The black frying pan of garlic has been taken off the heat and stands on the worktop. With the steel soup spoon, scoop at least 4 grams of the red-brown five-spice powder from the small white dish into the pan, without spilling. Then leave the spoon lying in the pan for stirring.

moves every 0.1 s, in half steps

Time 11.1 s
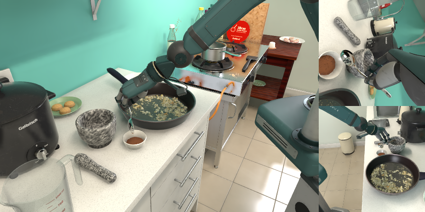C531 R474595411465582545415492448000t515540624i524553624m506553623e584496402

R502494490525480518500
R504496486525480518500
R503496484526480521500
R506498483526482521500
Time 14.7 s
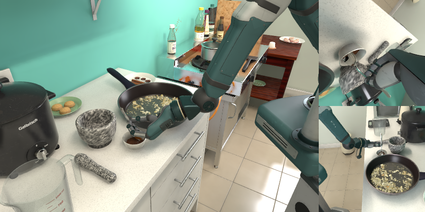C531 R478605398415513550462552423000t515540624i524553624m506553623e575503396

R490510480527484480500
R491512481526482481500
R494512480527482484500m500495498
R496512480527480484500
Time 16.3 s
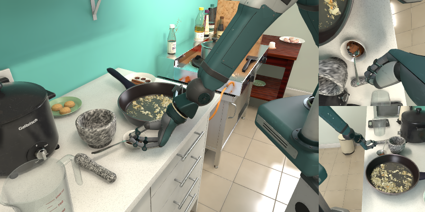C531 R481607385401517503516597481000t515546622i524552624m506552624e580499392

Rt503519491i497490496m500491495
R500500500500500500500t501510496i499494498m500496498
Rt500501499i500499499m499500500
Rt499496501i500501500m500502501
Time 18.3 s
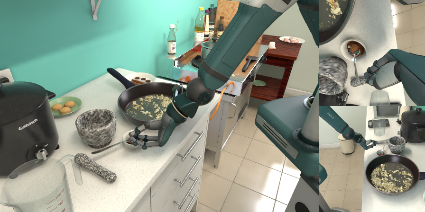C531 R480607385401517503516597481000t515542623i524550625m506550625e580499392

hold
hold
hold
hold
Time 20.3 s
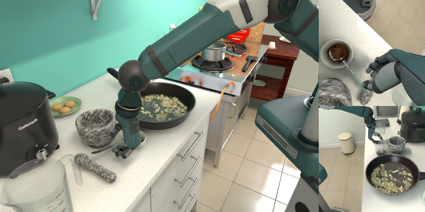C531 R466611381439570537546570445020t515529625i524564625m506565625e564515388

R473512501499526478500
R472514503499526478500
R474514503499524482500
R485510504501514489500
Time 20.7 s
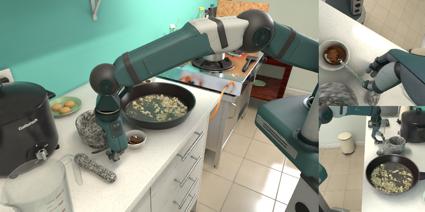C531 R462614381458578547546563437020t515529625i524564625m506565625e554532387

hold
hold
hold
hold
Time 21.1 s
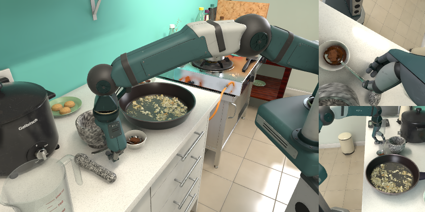C531 R461614382459578547546562436020t515529625i524564625m506565625e553535387

hold
hold
hold
hold
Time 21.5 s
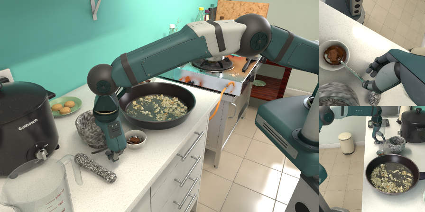C531 R461614382458578547546562436020t515529625i524564625m506565625e553535387

hold
R494510508500502500500
R488520516501504498500
R488522516501504498500
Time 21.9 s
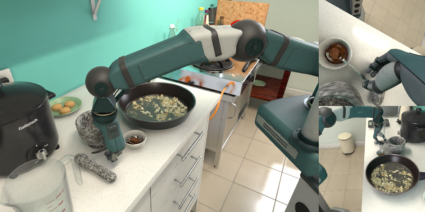C531 R460617384460578548545562436020t515529625i524564625m506565625e551538388

R490518511
hold
R499502502500500500500
hold
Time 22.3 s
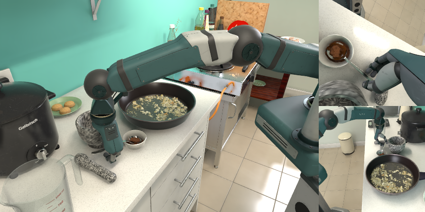C531 R459619385461578548545562435020t515529625i524564625m506565625e550541388

hold
hold
hold
hold
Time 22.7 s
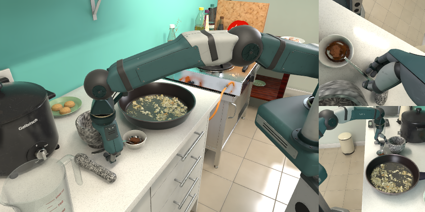C531 R459619385460578548545562435020t515529625i524564625m506565625e550541388

hold
hold
Rt500504500i500498500m500497500
Rt500507500i500495500m500495500
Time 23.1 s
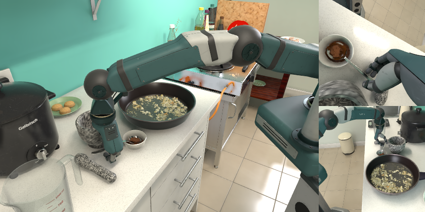C531 R459619385460578548545562435017t515531625i524563625m506563626e550541388

Rm500495500
Rt500506500i500495500m500495500
Rt500505500i500495500m500495500
Rt500505500i500495500m500495500
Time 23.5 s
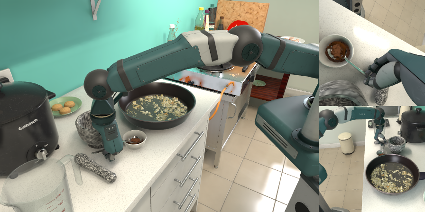C531 R459619385460578548545562435004t515538625i524557626m506557626e550541388

Ri500494500m500494500
Rt500500499i500494500m500497500
Rt500509497i499497499m500497498
Rt502519493i498495497m500494496
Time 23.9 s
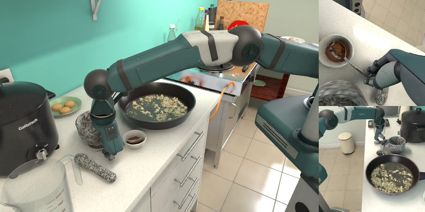C531 R459619385460578548545562435000t515539625i524554626m506554626e550541388

Rt503526489i497491495m499491494
Ri498490495m499490494
Ri498489495m499489494
hold
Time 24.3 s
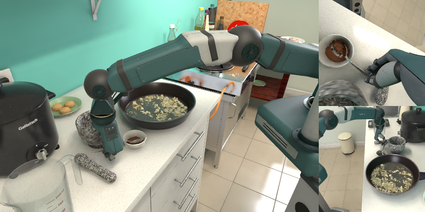C531 R459619385460578548545562435000t515542624i524554625m507554625e550541388

hold
hold
hold
hold
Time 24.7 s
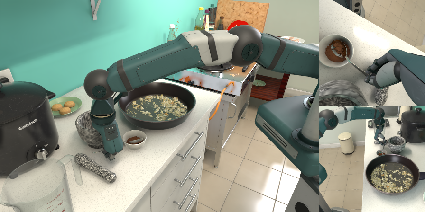C531 R459619385460578548545562435000t515542624i524554625m507554625e550541388

hold
hold
hold
hold
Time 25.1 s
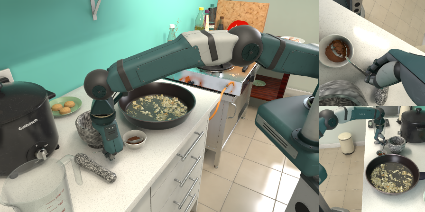C531 R459619385460578548545562435000t515542624i524554625m507554625e550541388

hold
hold
hold
hold
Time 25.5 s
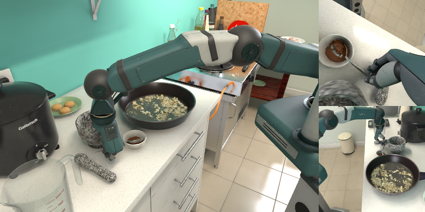C531 R459619385460578548545562435000t515542624i524554625m507554625e550541388

hold
hold
hold
hold
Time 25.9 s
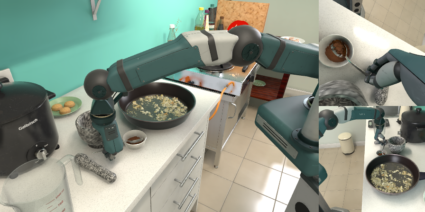C531 R459619385460578548545562435000t515542624i524554625m507554625e550541388

hold
hold
hold
hold
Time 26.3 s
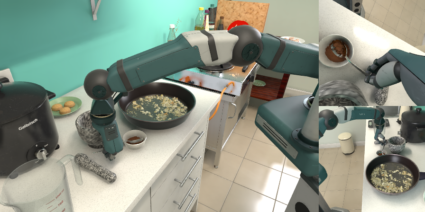C531 R459619385460578548545562435000t515542624i524554625m507554625e550541388

hold
hold
hold
hold
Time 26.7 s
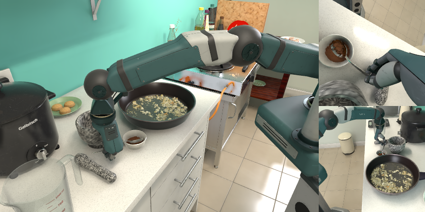C531 R459619385460578548545562435000t515542624i524554625m507554625e550541388

hold
hold
hold
hold
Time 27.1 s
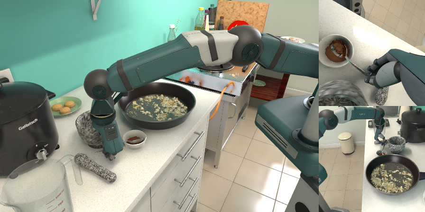C531 R459619385460578548545562435000t515542624i524554625m507554625e550541388

hold
Rt504522491i497488495
hold
hold
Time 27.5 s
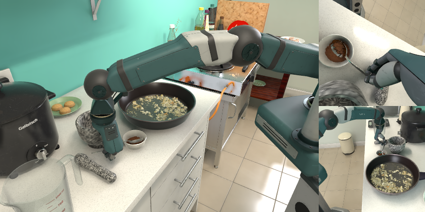C531 R459619385460578548545562435000t516542624i524554625m507554625e550541388

hold
hold
hold
hold
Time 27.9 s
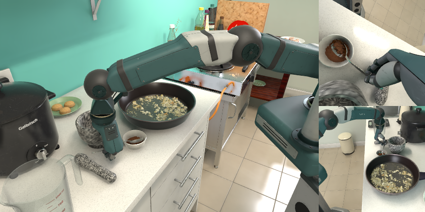C531 R459619385460578548545562435000t516542624i524554625m507554625e550541388

hold
hold
hold
hold
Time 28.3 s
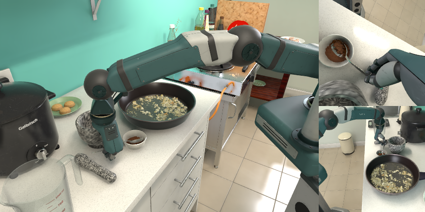C531 R459619385460578548545562435000t516542624i524554625m507554625e550541388

hold
hold
hold
hold
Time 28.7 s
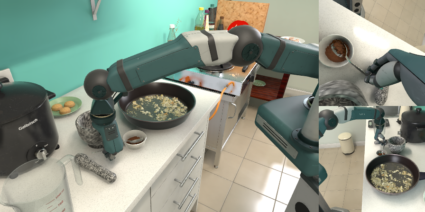C531 R459619385460578548545562435000t516542624i524554625m507554625e550541388

hold
hold
hold
hold
hold
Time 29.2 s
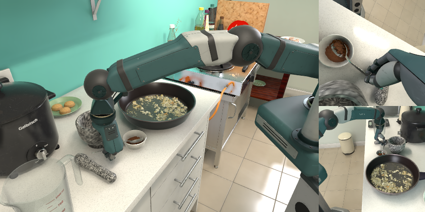C531 R459619385460578548545562435000t516542624i524554625m507554625e550541388

hold
hold
hold
hold
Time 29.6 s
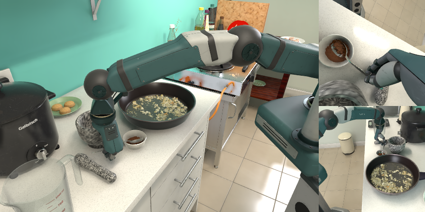C531 R459619385460578548545562435000t516542624i524554625m507554625e550541388

hold
hold
hold
hold
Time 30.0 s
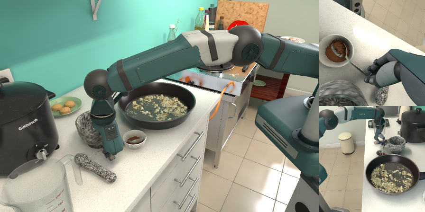C531 R459619385460578548545562435000t516542624i524554625m507554625e550541388

hold
hold
hold
hold
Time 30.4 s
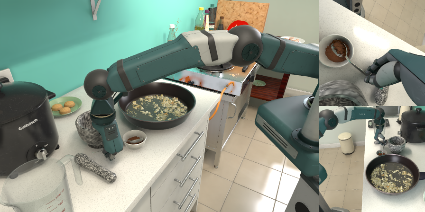C531 R459619385460578548545562435000t516542624i524554625m507554625e550541388

hold
hold
hold
hold
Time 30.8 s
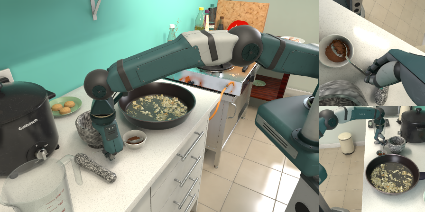C531 R459619385460578548545562435000t516542624i524554625m507554625e550541388

hold
hold
hold
hold
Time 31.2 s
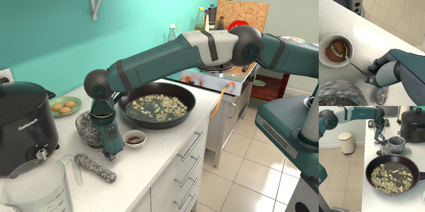C531 R459619385460578548545562435000t516542624i524554625m507554625e550541388

hold
hold
hold
hold
